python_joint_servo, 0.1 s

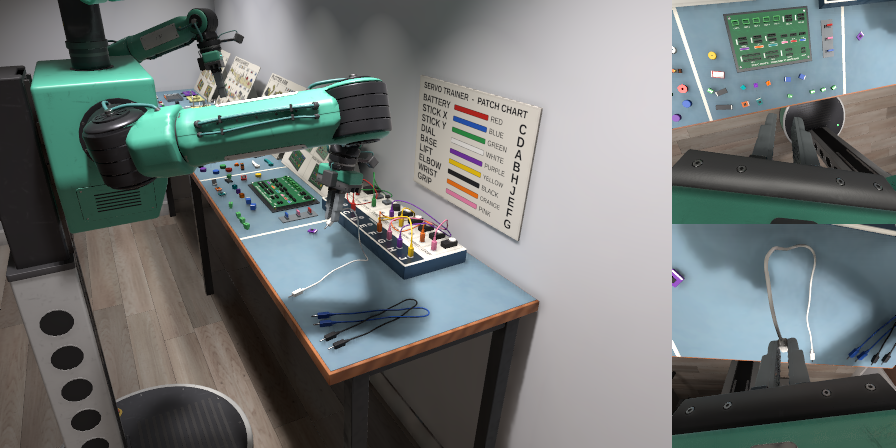R joints 102 29 -116 101 -71 79 -133, 520 -134 132, -25 -8 -96, 31 -95 0, 10. L joints 122 88 -96 126 -70 96 -157, 410 396 344, 13 -21 -97, -33 -93 16, 19. Torso joints 692. Base. Camera 27 -1152 669, 40 80 -44, 90 -44 0
right.servo_j([1.777, 0.514, -2.021, 1.767, -1.247, 1.375, -2.322])
right.gripper.move(0.010)
left.servo_j([2.122, 1.532, -1.684, 2.192, -1.219, 1.667, -2.743])
left.gripper.move(0.019)
torso.move(0.692)
base.move(0.000, 0.000, 0.000)

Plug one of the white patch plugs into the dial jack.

right.servo_j([1.823, 0.503, -2.009, 1.800, -1.452, 1.203, -2.133])
right.gripper.move(0.000)
left.servo_j([2.118, 1.534, -1.687, 2.193, -1.223, 1.662, -2.746])
torso.move(0.694)
